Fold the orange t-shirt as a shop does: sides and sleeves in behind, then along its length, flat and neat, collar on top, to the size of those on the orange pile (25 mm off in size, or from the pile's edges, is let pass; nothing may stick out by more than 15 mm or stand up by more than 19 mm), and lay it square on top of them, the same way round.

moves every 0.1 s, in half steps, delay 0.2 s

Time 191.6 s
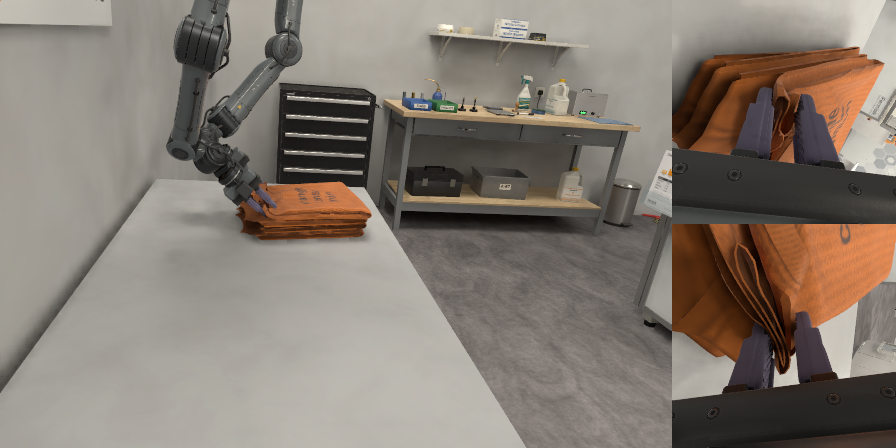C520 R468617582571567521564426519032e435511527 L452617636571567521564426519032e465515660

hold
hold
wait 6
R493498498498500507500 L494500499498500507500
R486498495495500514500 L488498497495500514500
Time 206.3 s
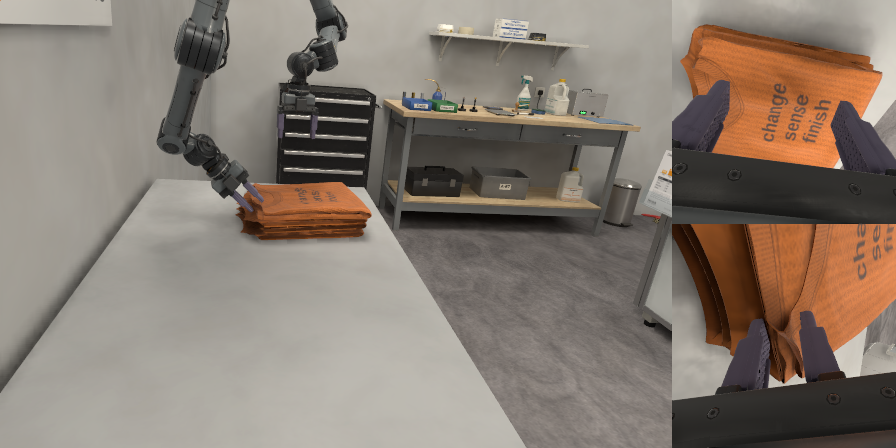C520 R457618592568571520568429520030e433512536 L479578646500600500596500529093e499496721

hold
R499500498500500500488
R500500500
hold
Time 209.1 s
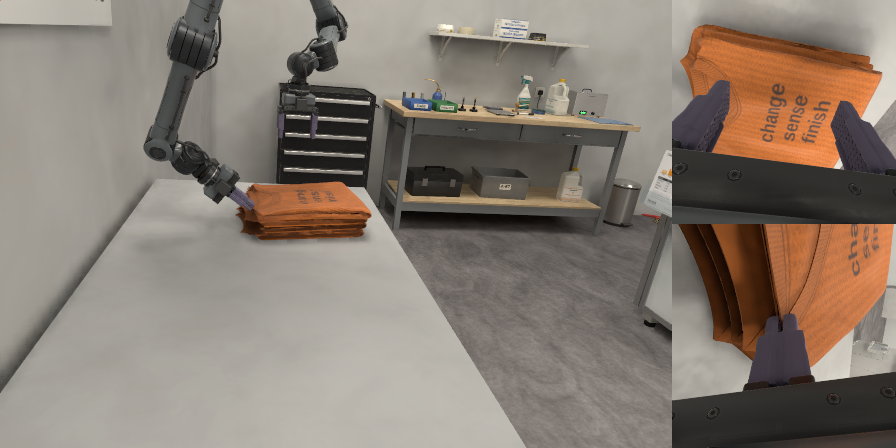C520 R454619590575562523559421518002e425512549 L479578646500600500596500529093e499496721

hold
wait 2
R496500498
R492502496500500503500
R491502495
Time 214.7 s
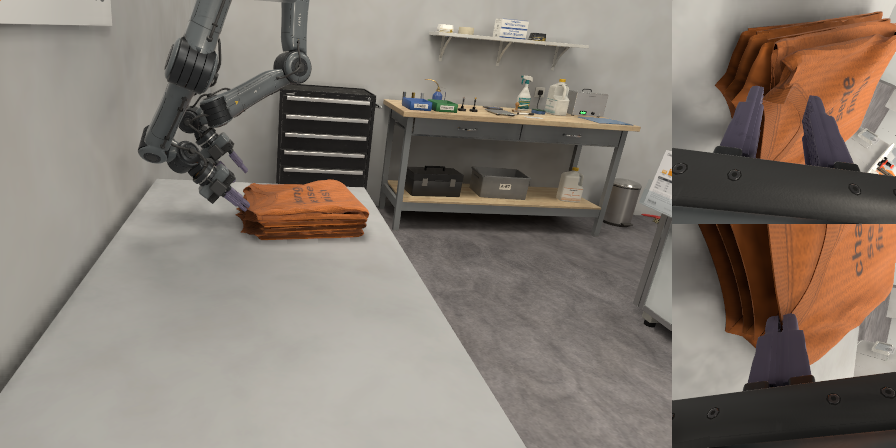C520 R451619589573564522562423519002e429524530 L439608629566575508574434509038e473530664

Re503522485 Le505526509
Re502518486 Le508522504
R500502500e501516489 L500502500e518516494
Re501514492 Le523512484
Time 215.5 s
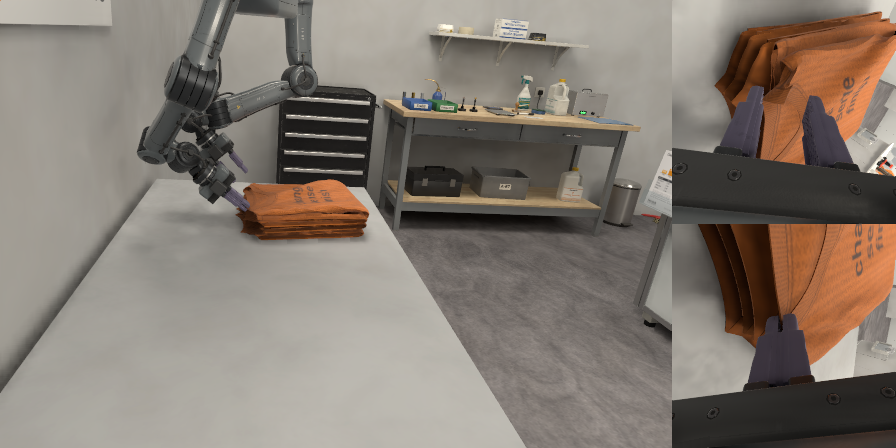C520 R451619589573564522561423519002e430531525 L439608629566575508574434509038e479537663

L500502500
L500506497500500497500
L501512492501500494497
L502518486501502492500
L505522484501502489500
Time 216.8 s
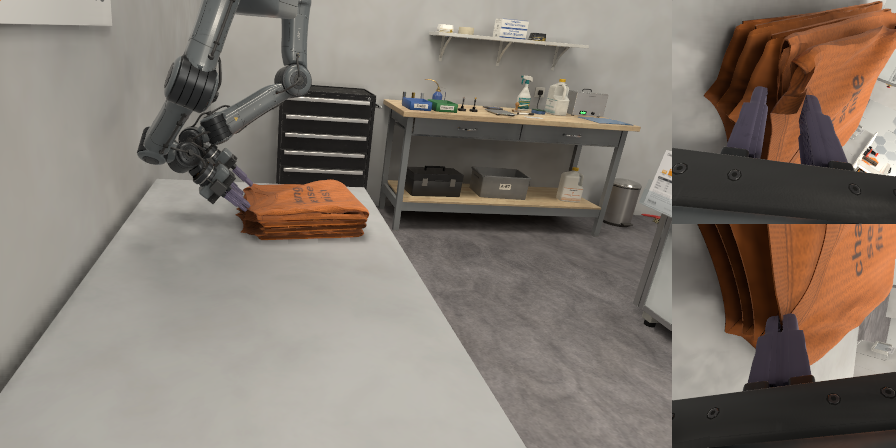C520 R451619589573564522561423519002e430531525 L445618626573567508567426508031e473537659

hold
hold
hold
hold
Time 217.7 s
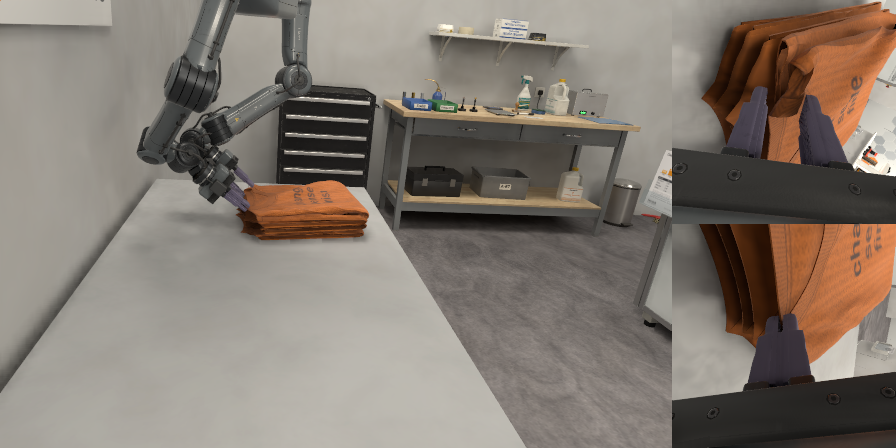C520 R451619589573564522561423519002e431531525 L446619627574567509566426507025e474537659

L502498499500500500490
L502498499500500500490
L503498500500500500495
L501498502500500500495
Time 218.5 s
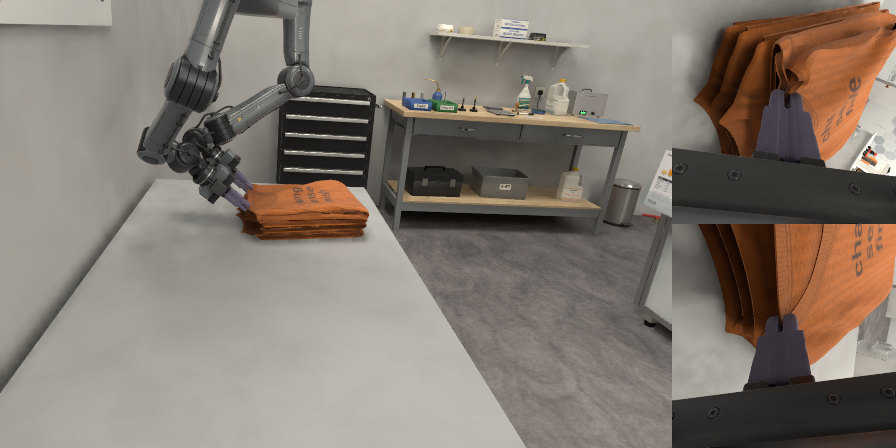C520 R451619589574564522561423519002e431531525 L447618627574567509566425507003e475537660

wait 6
L497500500
Re492498496 L494500499
L490502497
R500500500e491494495 L486502498
Re489494496 L486502498
R500502500 L486502498
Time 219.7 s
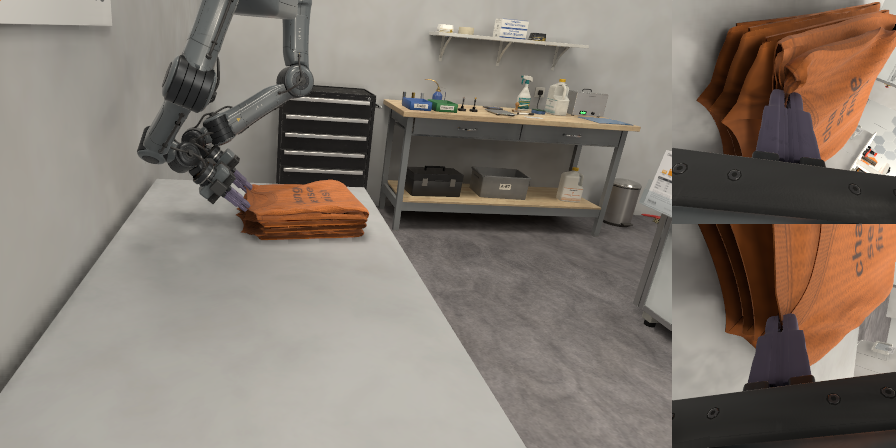C520 R451619589573564522561423519002e429531524 L446618627574567509566425507003e474537659

R501502502501500502500e492496496 L486502498
R502500503e488494497 L484502499
R501500502e489496499 L487504500
Re492498499 L491504502
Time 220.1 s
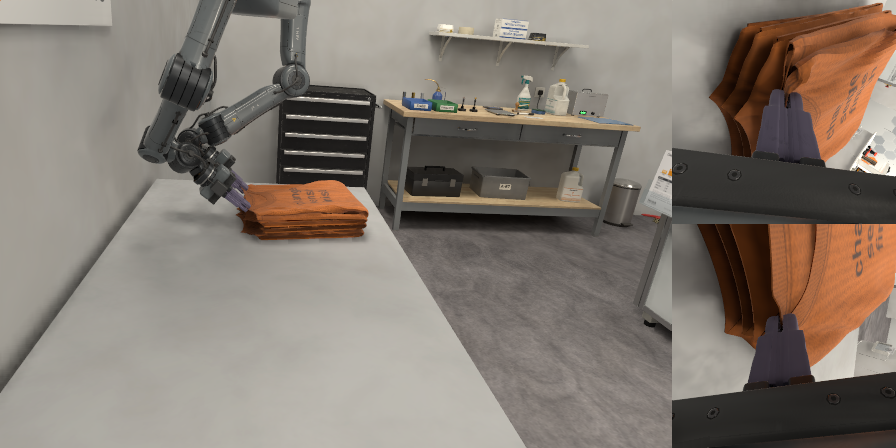C520 R452619589573565522562424518002e427530523 L443618627574566509566425507003e471537658

hold
hold
L499500498
hold
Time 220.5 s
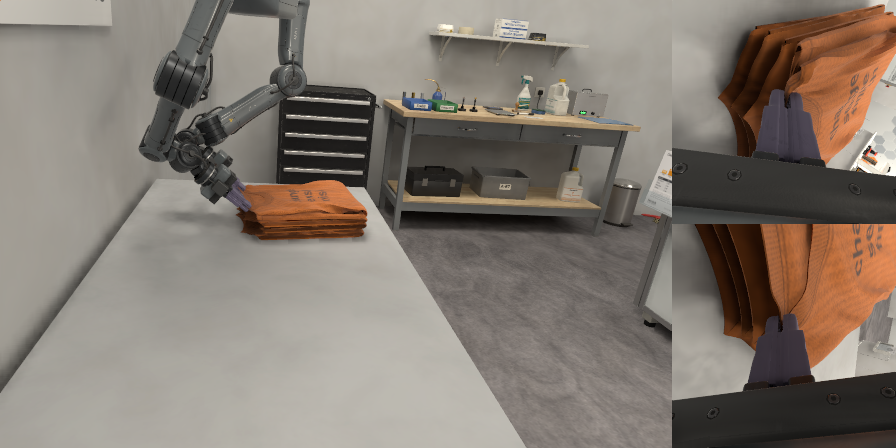C520 R452619589573565522562424518002e426529523 L441619627574566509566425507003e469537658

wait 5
R503500500 L503500500
R504500502e490498500 L507500502
R507500502e487496500 L507500502
R506500501e490496500 L505500504
R506500501e492496499 L507500502
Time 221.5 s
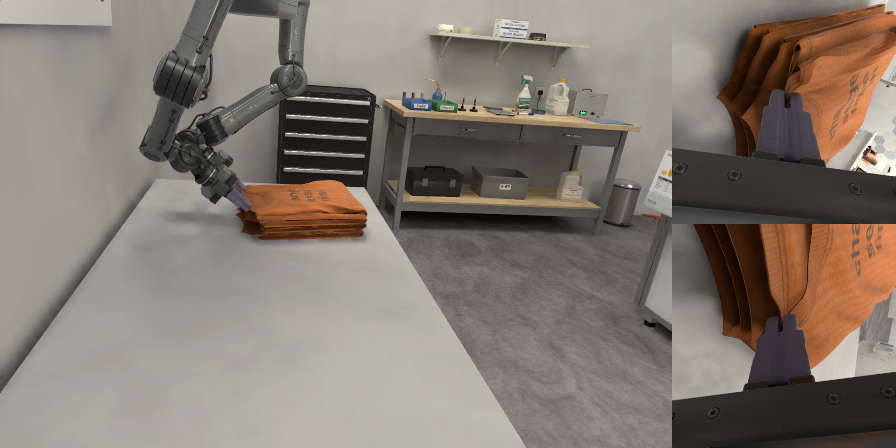C520 R452619590573565522562424518002e424529523 L443619627574566509566425507003e471537658

R507500502e492498499 L508502501
L506502501
hold
hold
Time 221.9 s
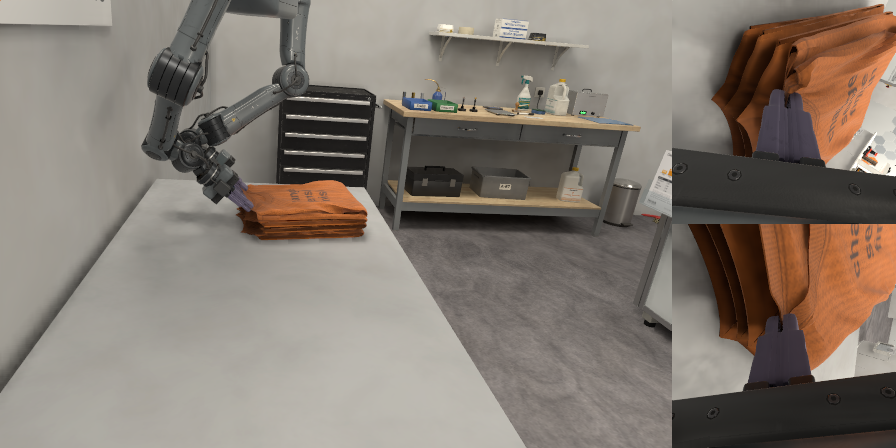C520 R454619590573565522562424518002e423528522 L444619627574567509566425507003e472537659

hold
hold
hold
L503500500
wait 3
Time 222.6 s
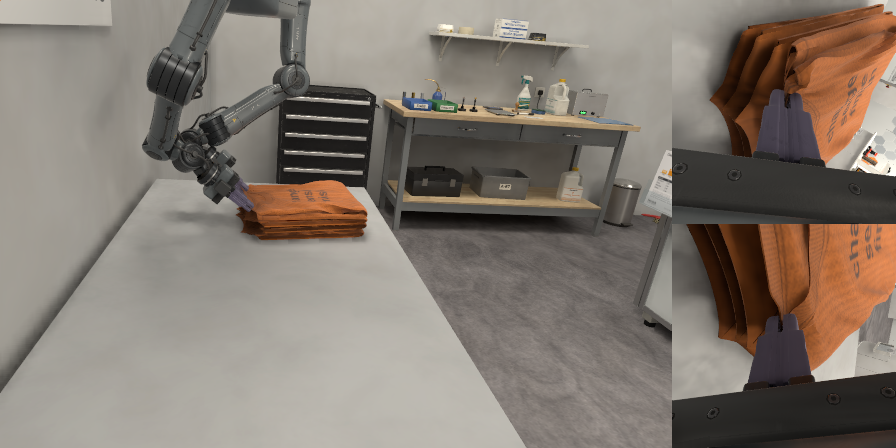C520 R454619590573565522562424518002e423528522 L444619627574567509566425507003e472537659

hold
R497500500 L497502500
R494500499e487496503 L494502499
R493502498e482494503 L493500498
R493502498e486496501 L493500498
hold
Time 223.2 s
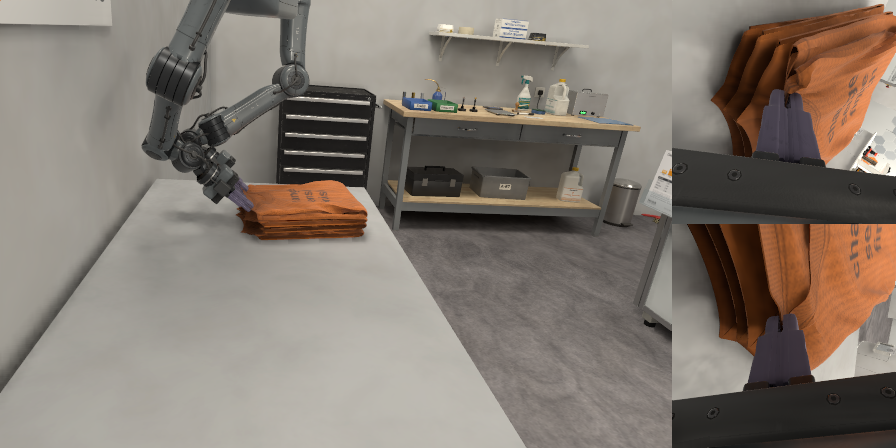C520 R453619590573565522562424518002e421527523 L443619627574566509566425507003e471537658

hold
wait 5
L497500500
hold
hold
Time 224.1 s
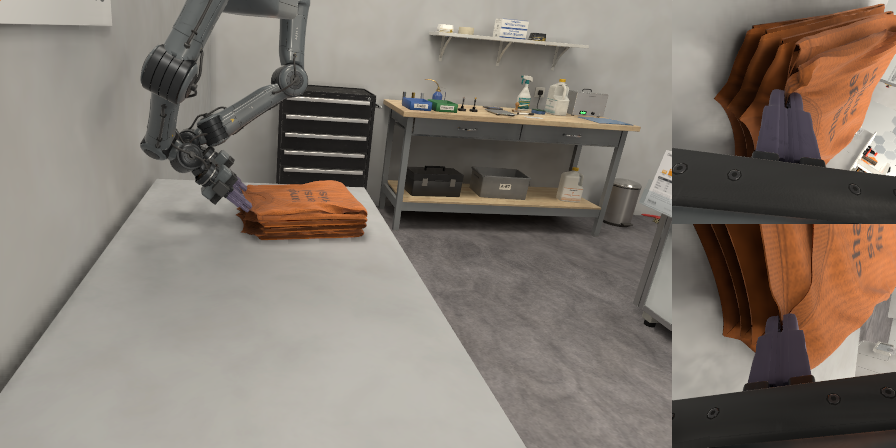C520 R452620590573565522562424518002e420527522 L443619627574566509566425507003e470537658

hold
R499500498500500500510 L500502500500500500505
R499500498500500500506
R498500501500500500510 L500500500498500501509
hold
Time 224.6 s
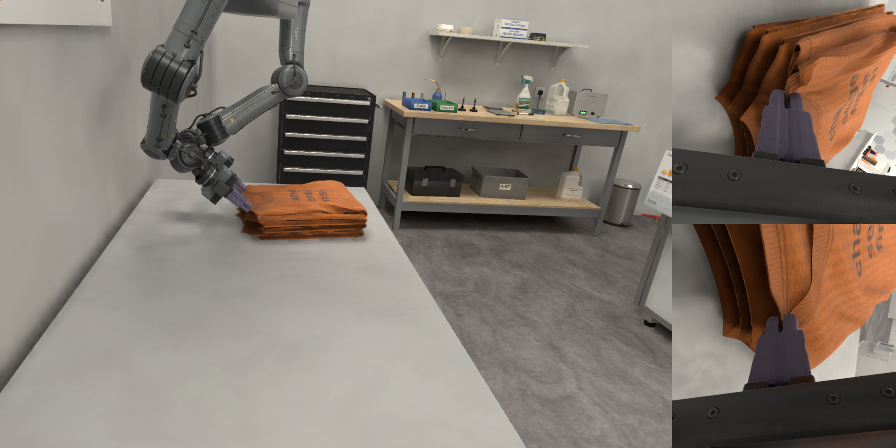C520 R452620589573565522562424518002e420527522 L443619627574566509566425507003e470537658

hold
R500500500
R500500500500500500506 L500500500500500500506
hold
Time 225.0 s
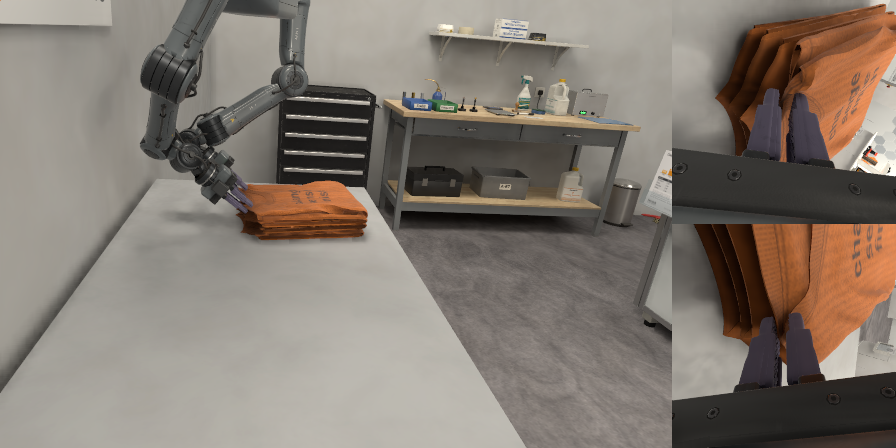C520 R452620590573565522562424518012e420527522 L442619627574567508566426508012e471537658

hold
hold
R500502500500500500506 L500500500500500500506
hold
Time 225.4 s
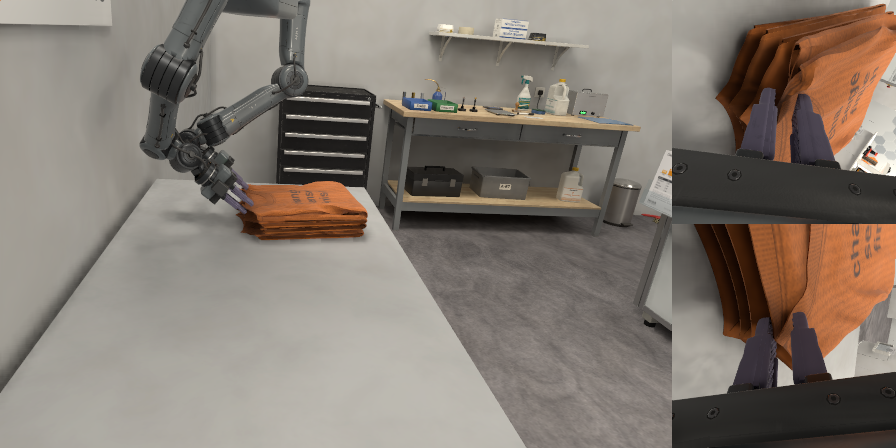C520 R452619590573564522562424518018e420527522 L442619627574567508566426508018e471537658

hold
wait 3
R490500497500500503503 L489498499501500502503
R480498493500500503505 L476496496501500502504
R471496489498500504500 L470494493500500503500
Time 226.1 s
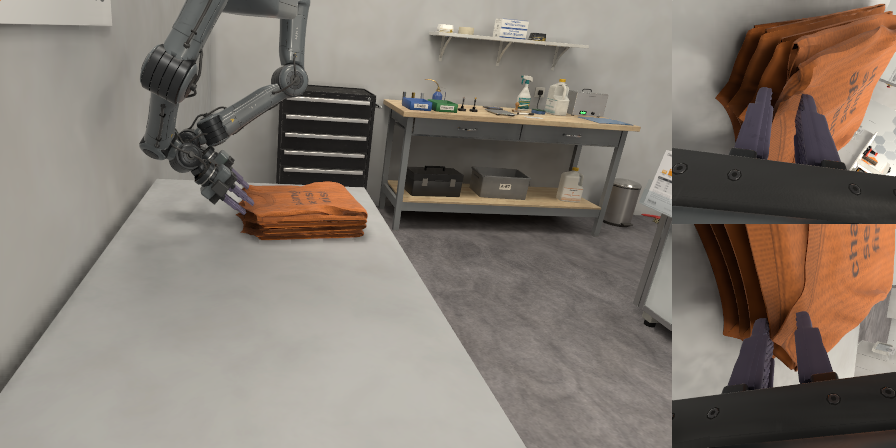C520 R452619589573564522562423519023e420527522 L442619627574567508566426508024e470537658

R473494491498500504506 L472494494500500503506
R477494493 L478496494500500503500
R478496494500502503500 L476496496500500503500
R486498495 L483498498500500503500
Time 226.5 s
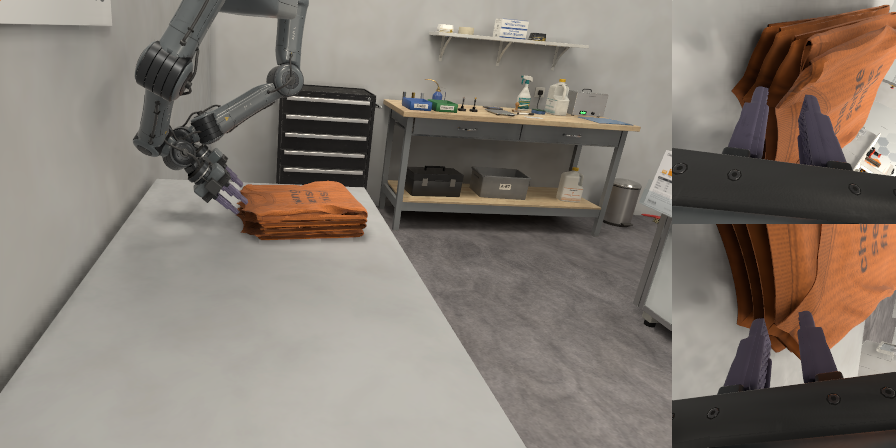C520 R446618588571567522564425519030e417525521 L436618625573568509568427508030e466537657

R499500498500500500500
R503500500
hold
R498498501 L500498500
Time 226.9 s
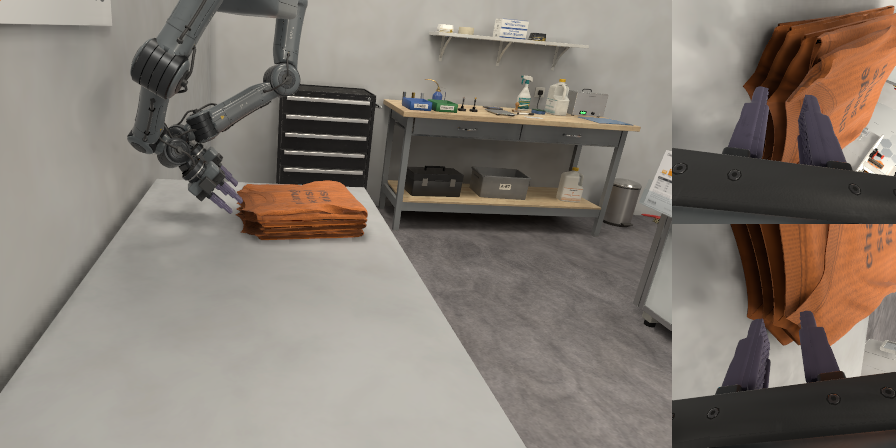C520 R444618587571567521565426519030e416524521 L434618625572569508569428508030e465537657

R500490500e503492500 L500490500e494490502
R500476500e503478500 L500476500e494476502
R500462500e502464499 L498462501e498464501
R500452500e499458496 L500452500e504460502
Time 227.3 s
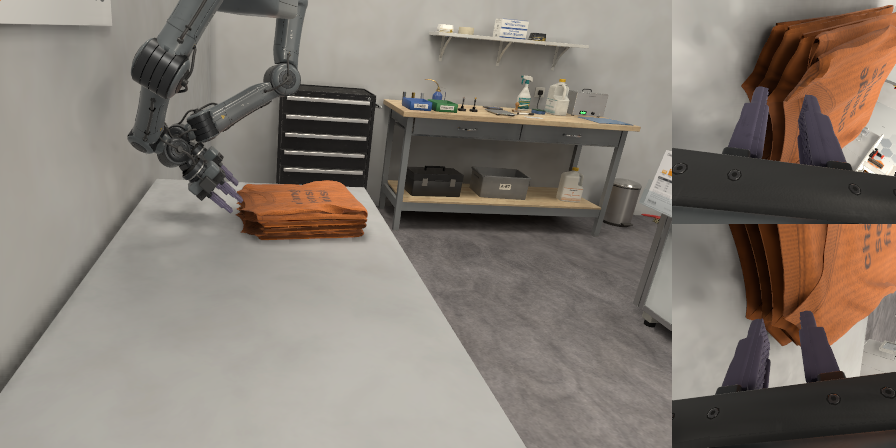C520 R444616587571567521564426519030e417522521 L434616625572569508569428508030e464535657

R500450500e499456496 L502450499e504460502
R500456500e499458498 L502456499e501460502
R500462500e500460500 L500462500e499460498
R500462500e500460500 L498462501e499460498
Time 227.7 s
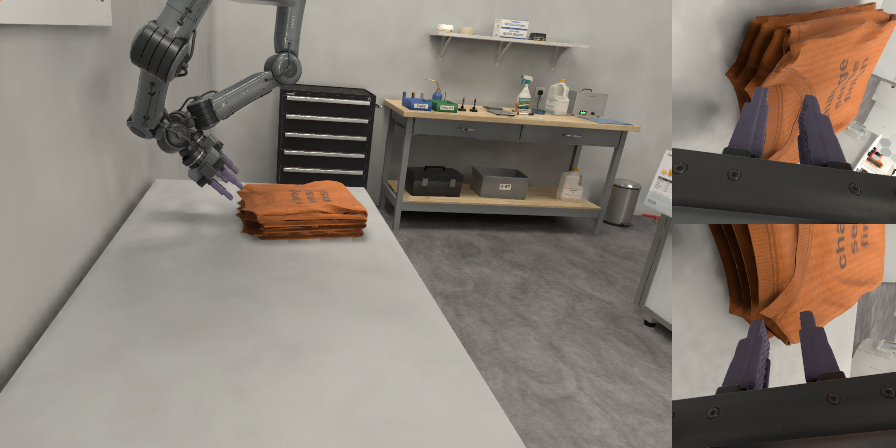C520 R444606587571567521565426519030e417512520 L434605625571570508569428508030e465526658

R500464500e501462502 L500462500e499460498
R500472500e502464509 L500472500e494458495
Re500480507 Le494474495
hold
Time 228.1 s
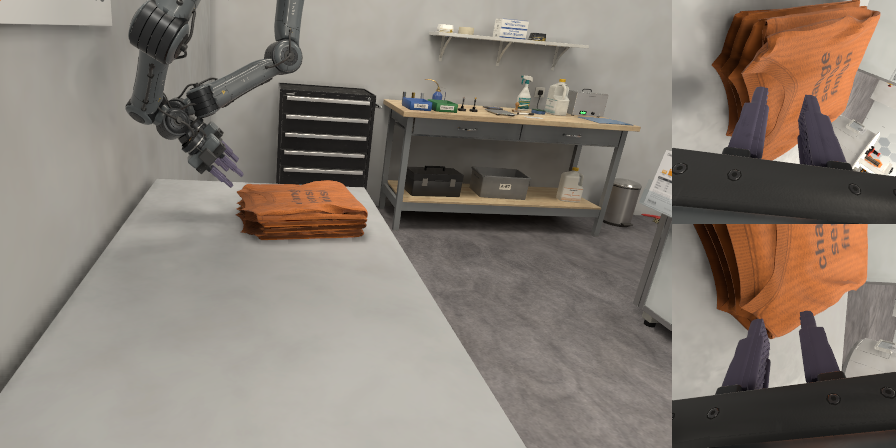C520 R444598587571567521565426519030e417504521 L434597625571569508569428508030e464516657

hold
hold
hold
R510492503498500507503 L509492508499498506503
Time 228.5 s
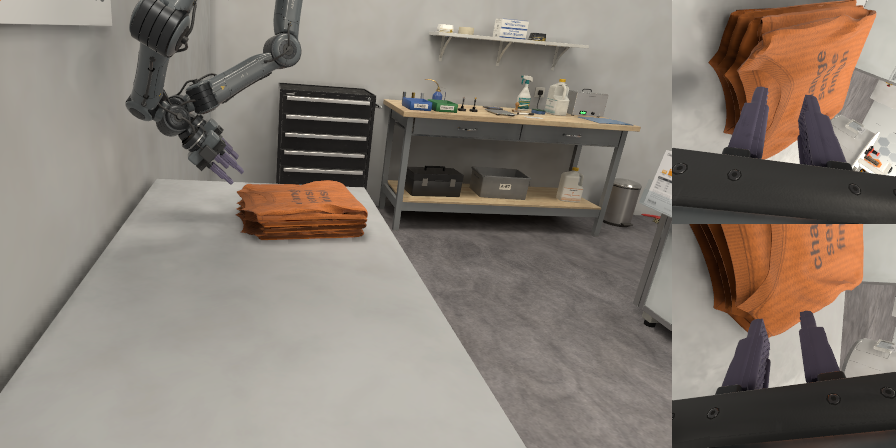C520 R444597587571567521565426519030e417503521 L434597625571569508569428508030e464516657

R525482506495500514506 L519482515498496514506
R543474510493500520500 L536476523496496521500
R550470512492500529510 L542472528495494526509
R553468513492500532500 L546470530495492529500
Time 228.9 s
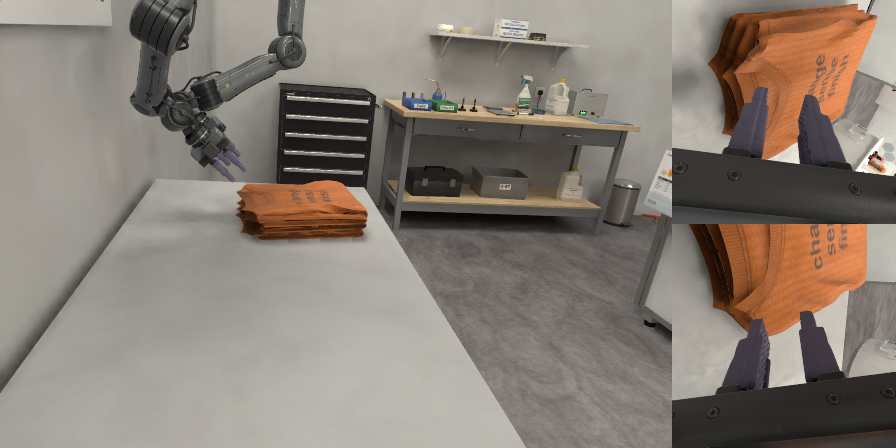C520 R448594588566573519570431521030e420502516 L436594627566575509574434510036e474517664

R553470513492500532504e537502479 L548470529495492529504
R551474514490500530500 L548474526495494529500
R554476514490500530500 L548478523496494531500
R558478516492500532500 L551480521495492529500
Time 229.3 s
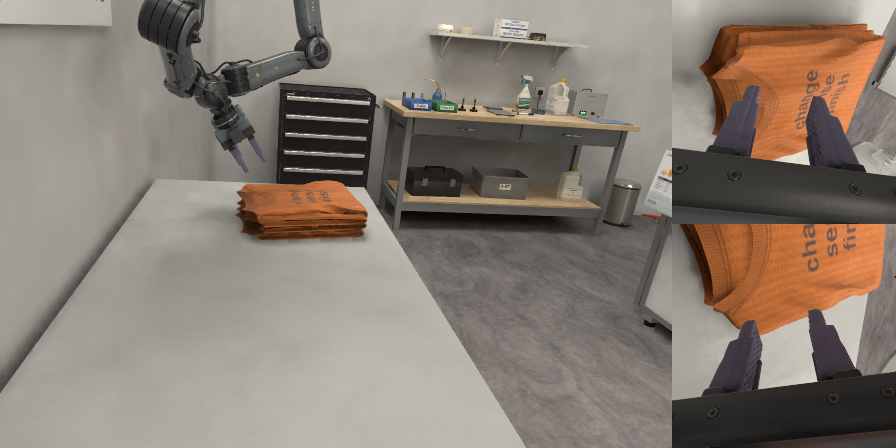C520 R459588590546587514584452525044e427502511 L446587634547588509586452517044e492514682

R562482515492500529504 L559480520494494528504
R566482517492500529500 L565482518494494528500
R563482517492500526500 L563484517494494528500
R553486513493500520500 L551488514493496520500
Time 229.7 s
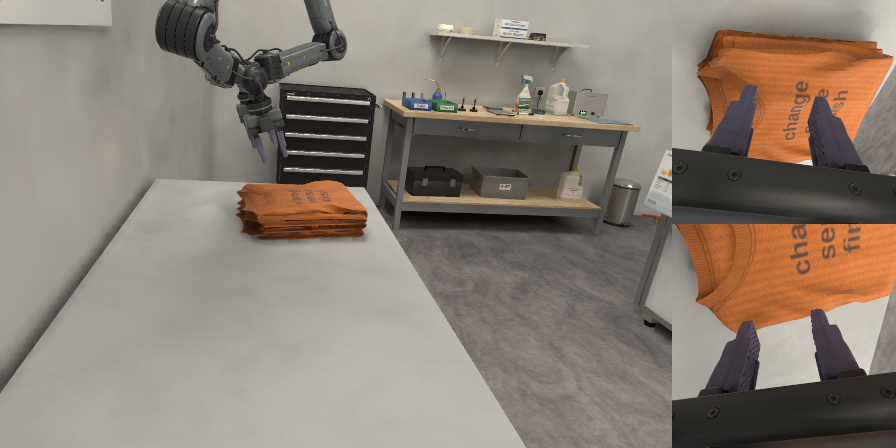C520 R472583594525596508592473528048e435506514 L459583638525597506594474523048e500506704

R539492508495500516500 L536492508494496515500
R531496504495500514500 L533494500495498514500
R530496507497500512503 L534494504497498512503
R530496507497500512500 L535494506496498511500e395498531
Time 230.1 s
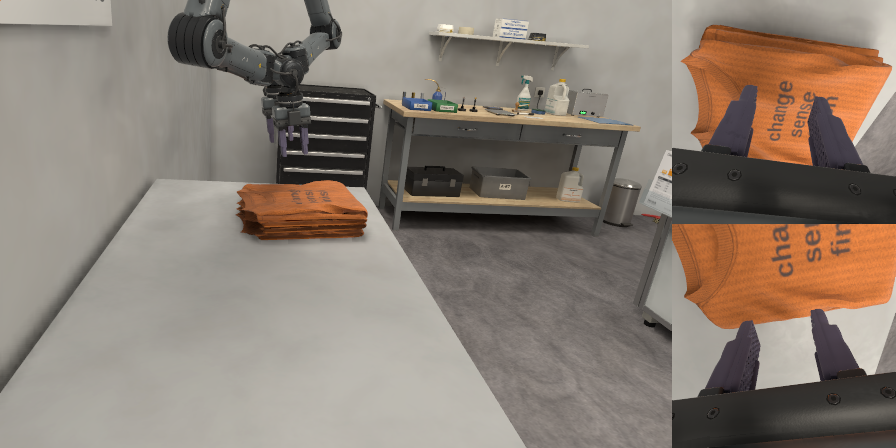C520 R484580596510599503595489529048e435510522 L470580641510599503596490527048e487501722

R529498505497500512500 L535496503496498508500
R522498506497500510500 L528498504498496507500
R510498503 L515498503
hold
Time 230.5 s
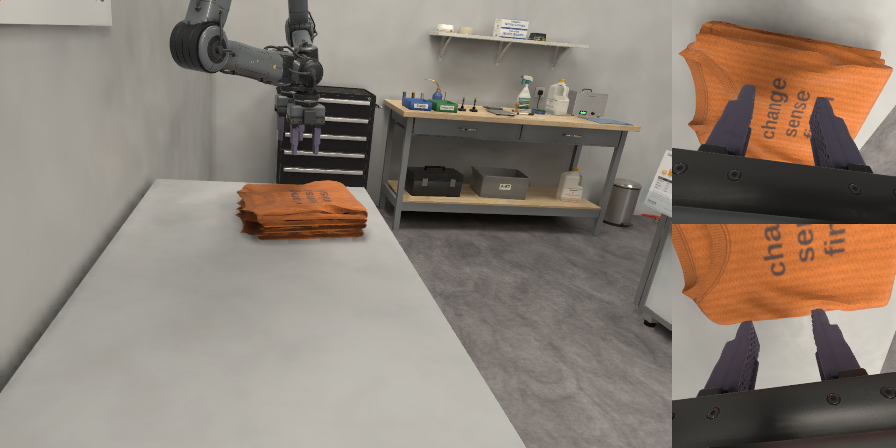C520 R490580598501600501596499529051e435513531 L477579642501600500596499528051e464502724

R502500499
L503500500
hold
hold
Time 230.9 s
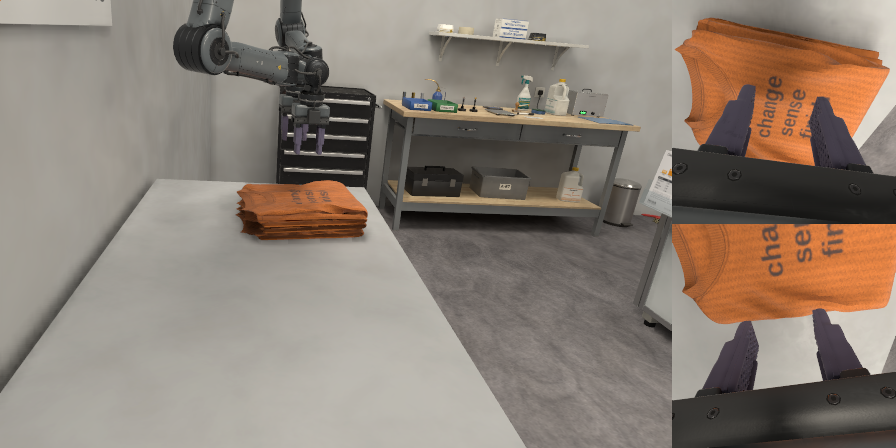C520 R491579598500600500596500529051e435513531 L477579642500600500596500529051e464502725

hold
R508508501 L510508500
R517518502 L526518500500500500497
R525530503 L541528501
R531536504 L547536502
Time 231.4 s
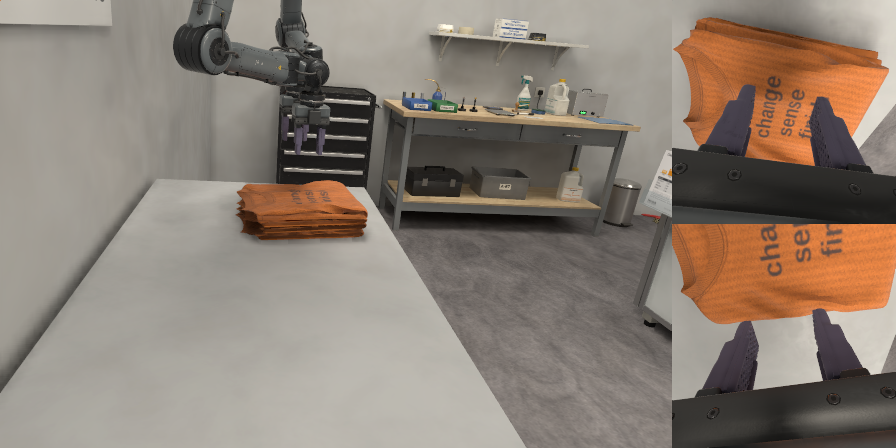C520 R492581598500600500596500529051e435514534 L479581642500600500596500529051e464502724

R535540503 L552540503
R535540503 L554540501
R534540504 L554540501500500500497
R532540503e514506532 L551542501500500500495
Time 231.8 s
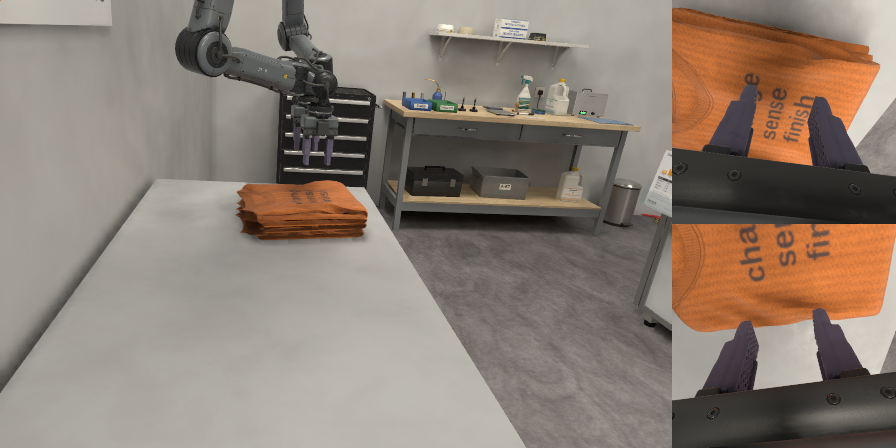C520 R499589599500600500596500529051e434515544 L490589643500600500596500529048e469505720

R532544503 L550544502
R530546502 L547546499
R524550504 L538550496
R518556504 L528556491
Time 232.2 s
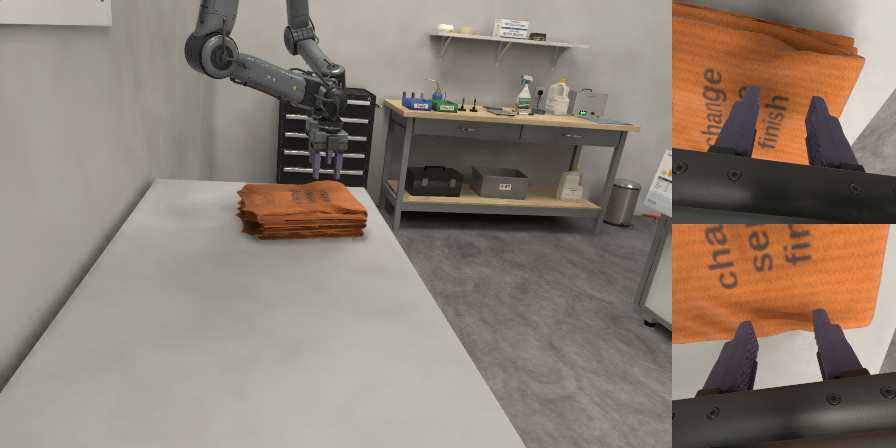C520 R506599600500600500596500529051e437517552 L502599643500600500596500529043e475507716

R512560506 L521560489
R508560507 L515558491
R504548502 L506546495
R502532496 L500532503
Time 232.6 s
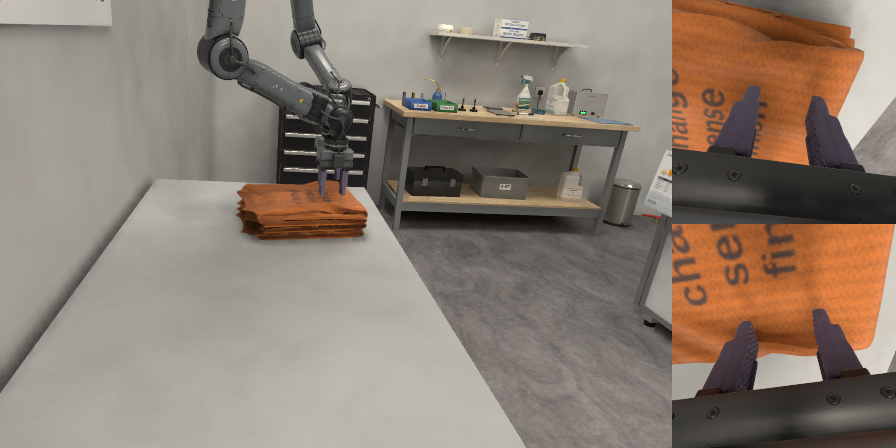C520 R510612601499600500596500529051e442517560 L508612641500600500596500529043e481510709

R499516496
L498504501500500500497
L498502501500500500509
hold
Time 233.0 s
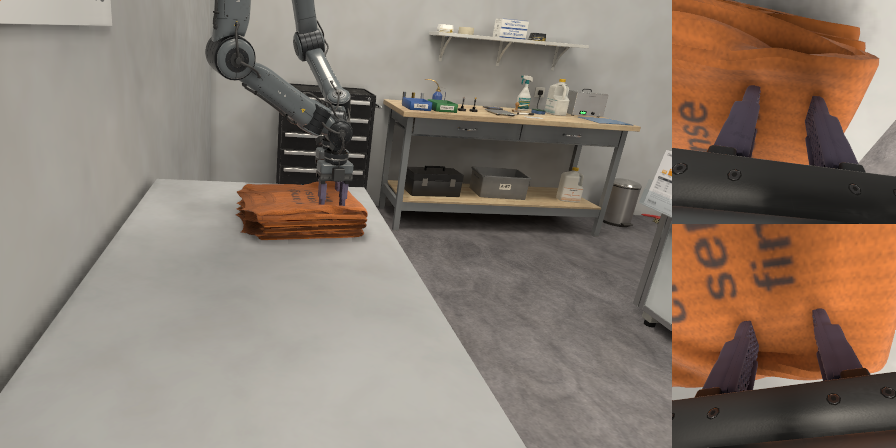C520 R510618601500600500596500529051e444517562 L508617641500600500596500529043e482510708

hold
L500500500
hold
hold
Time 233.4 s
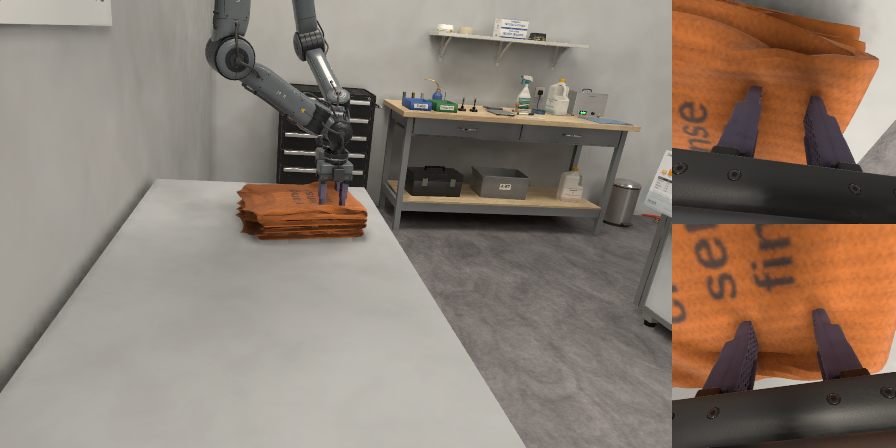C520 R510618601500600500596500529051e444517561 L508618641500600500596500529041e482510708

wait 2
R501502492 L493502508
R501502484 L489502516
R498502481 L486502518
R500502480 L488502517
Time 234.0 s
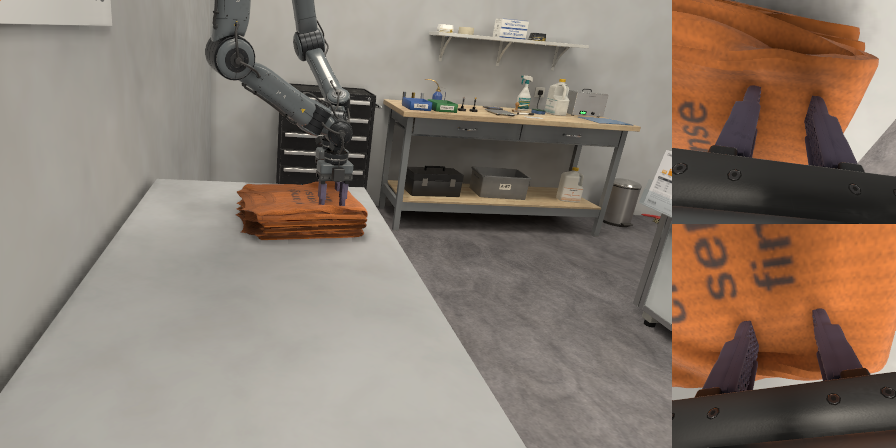C520 R510618599500600500596500529051e443517561 L507618643500600500596500529042e481509709

R500502477 L489502519
R500502480 L491502517e504492515
R500502480 L491502517
R501500479 L491500517
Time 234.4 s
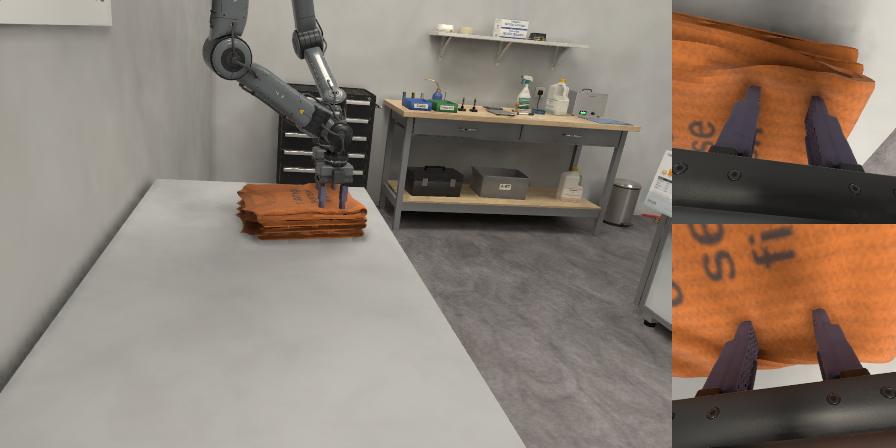C520 R510618595500600500596500529051e442517559 L504618646500600500596500529042e481508712

R500500477 L488500517
R499502478 L491502515
R499502488 L496502508
R499500496 L498500501
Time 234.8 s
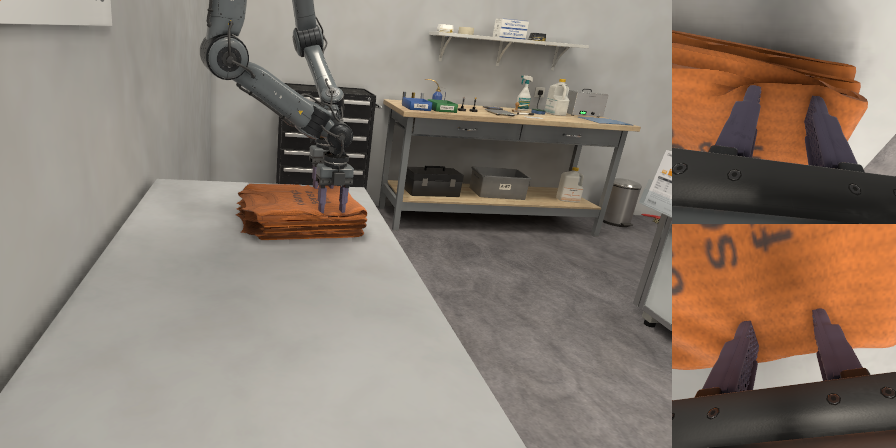C520 R510618591500600500596500529051e440517558 L502618650500600500596500529042e480507715

hold
hold
hold
hold
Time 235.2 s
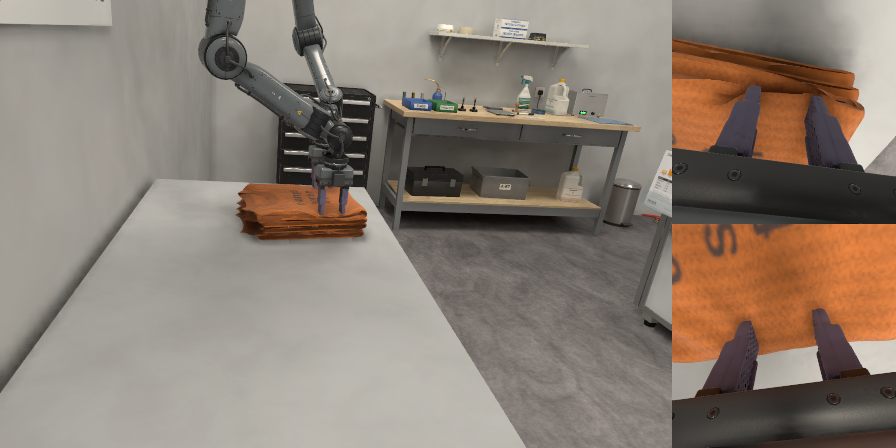C520 R510618590500600500596500529051e440517557 L502618651500600500596500529042e480506716

hold
L498502501
R498502501 L500504503
R498502504 L498504504
R498500507 L496502505
R498500507 L496502508
R498500507 L496500508
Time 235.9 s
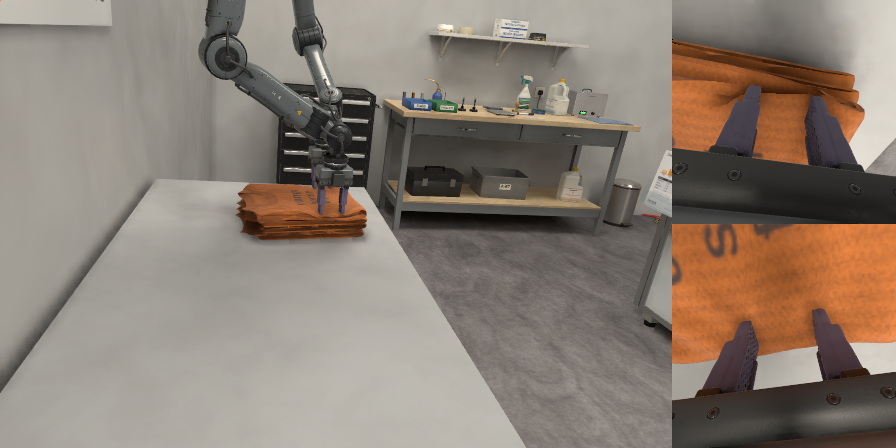C520 R510618590500600500596500529051e440517558 L502619651500600500596500529042e480506716

R496500505 L496500508
R496500505 L498500507
L498500504
hold
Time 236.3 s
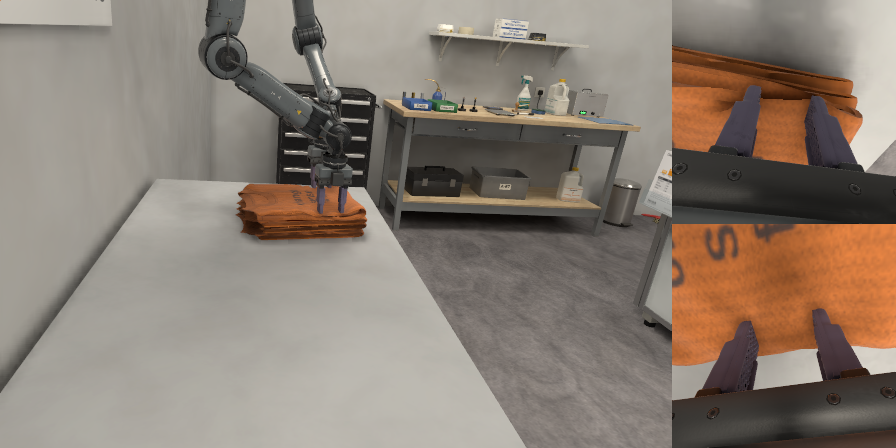C520 R509618592500600500596500529051e440517558 L501619653500600500596500529042e479506717

hold
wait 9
R498490501e497500490 L498488501
R498476501500500500504 L500474503500500500504
R500460500 L498460501
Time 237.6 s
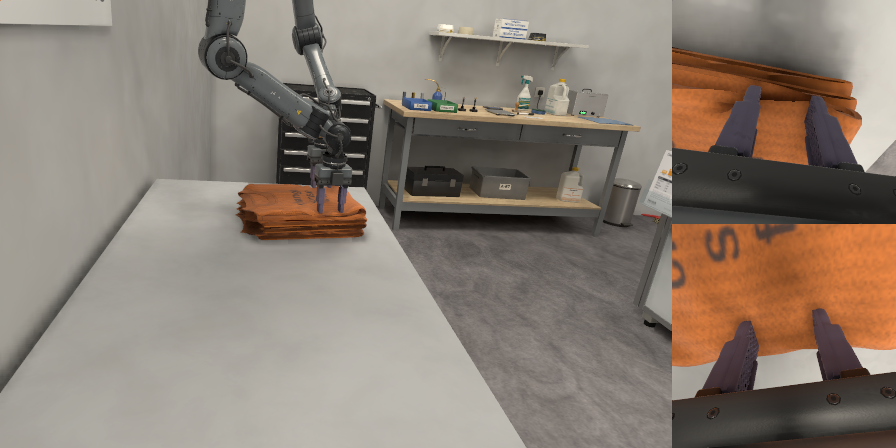C520 R509617592500600500596500529051e440517557 L501617653500600500596500529042e479505718

R501448504500500500510 L500448497500500500512
R502444509 L499442496
R501444512500500500516 L498442491500500500519
R501444514 L495444491
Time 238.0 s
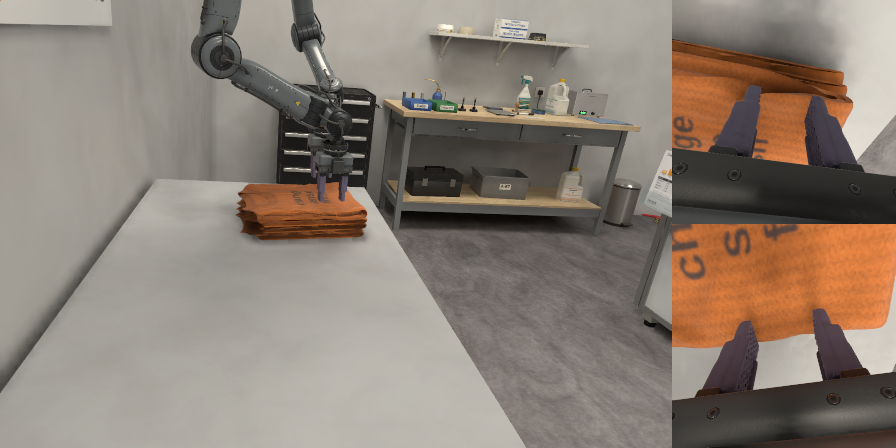C520 R509607593500600500596500529061e436516553 L501607653500600500596500529053e477503722

R499444516500500500511 L495446491500500500513
R502446519 L494448492
R500448523498500501510 L494448489501500502513
R500448526 L493448488
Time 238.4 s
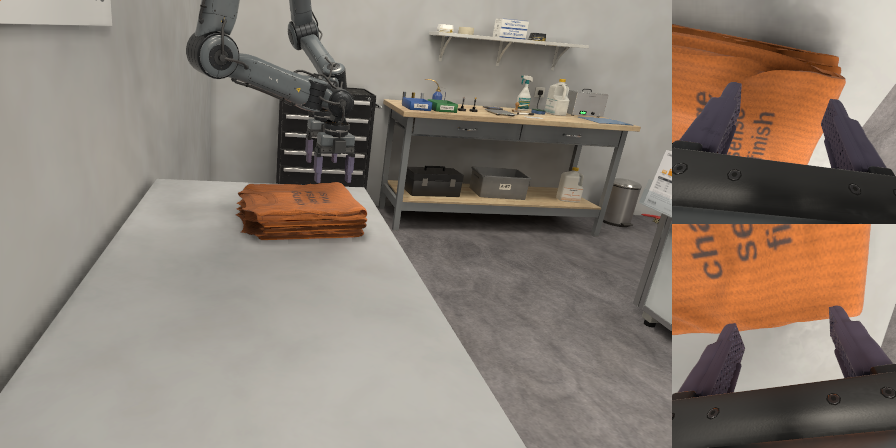C520 R509594596500600500596499529078e436516549 L500594651501600500596500529074e474502724

R500450526500500500505 L494450489500500500506
R498462524 L495462494e484512482
R498474517 L496474495e490512480
R500486507
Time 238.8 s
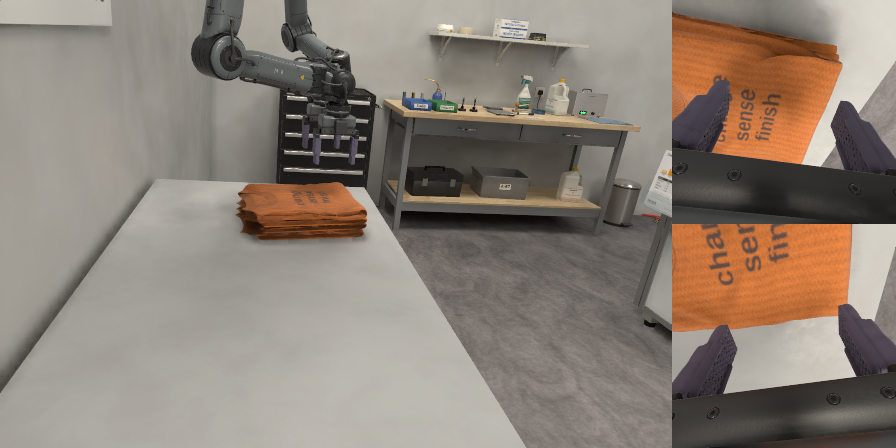C520 R509584602500600500596500529093e441517545 L498583649500600500596500529093e469504721

R500496503 L499498498
hold
hold
R508508497500500500494
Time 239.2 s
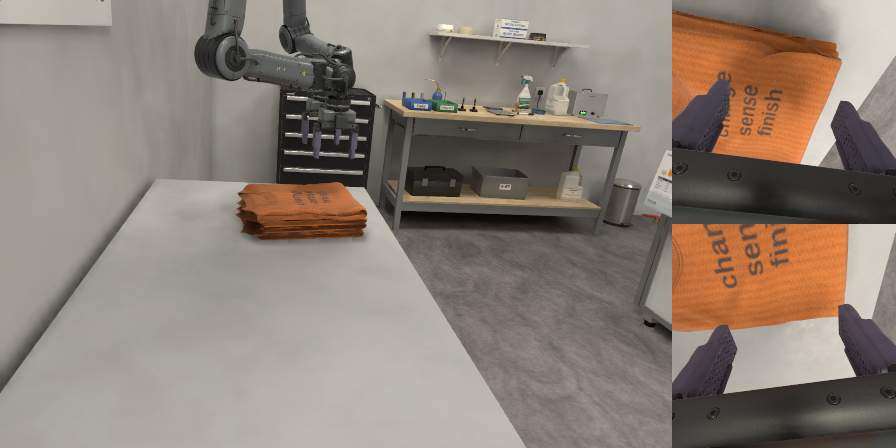C520 R509582603500600500596500529093e443517545 L498582649500600500596500529093e469505719

R516516495500500500483
R524524492
R528530491500500500478
R531534488
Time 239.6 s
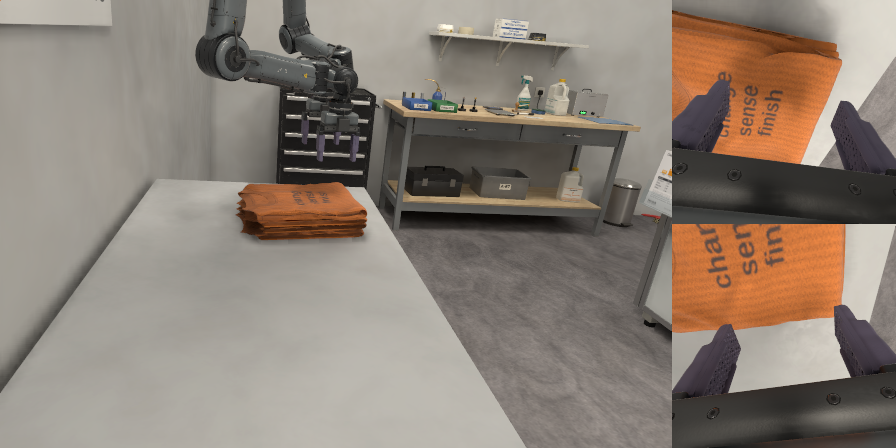C520 R512585602500600500596500529076e443517548 L498582649500600500596500529093e469505719

R531534488500500500486
R531534488
R533534490500498500482
R533534490
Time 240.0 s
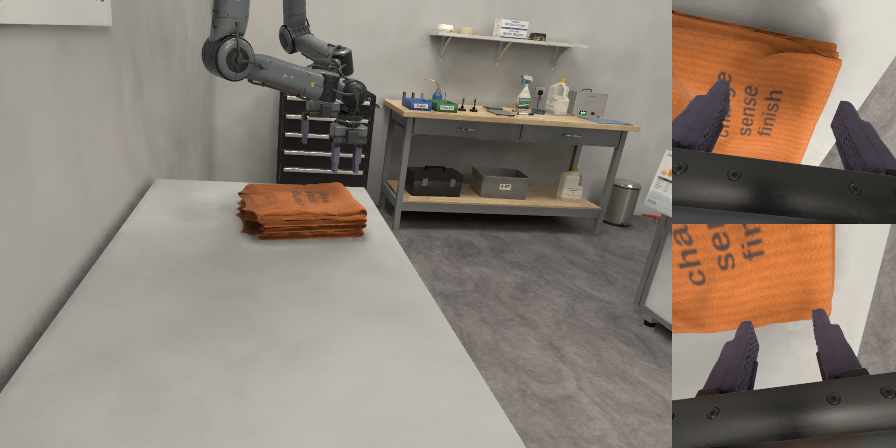C520 R519593599500600500596500529050e445517554 L498582649500600500596500529093e469505719

R530536490502500499483
R527538489
R522540493499500498496
R521542494e527500509
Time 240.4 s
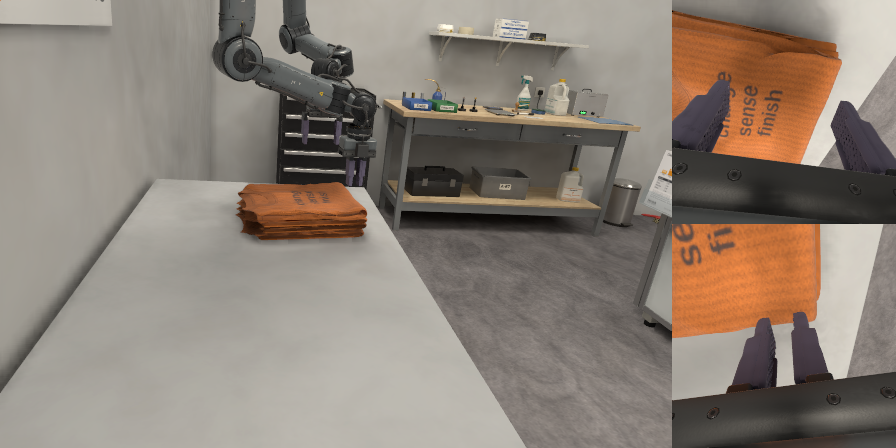C520 R526601597500600501596500529019e449517560 L498582648500600500596500529093e469505719

R518544494e527500509
R511546494
R504544499
R500536500
